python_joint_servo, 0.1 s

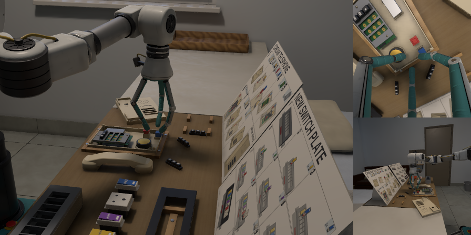R joints 88 30 -78 103 84 -99 45, 608 -71 836, -3 0 -100, 90 43 -3, 32, tips 0 -23 199, 19 11 199, -19 11 200. Torso joints 248. Camera 809 -1050 1295, -13 91 -40, 99 15 2
arm.servo_j([1.530, 0.525, -1.363, 1.789, 1.469, -1.734, 0.793])
arm.gripper.move(0.032)
arm.move_thumb(0.000, -0.023, 0.199)
arm.move_index(0.019, 0.011, 0.199)
arm.move_middle(-0.019, 0.011, 0.200)
torso.move(0.248)

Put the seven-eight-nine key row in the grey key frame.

arm.servo_j([1.560, 0.398, -1.392, 1.517, 1.428, -1.688, 0.431])
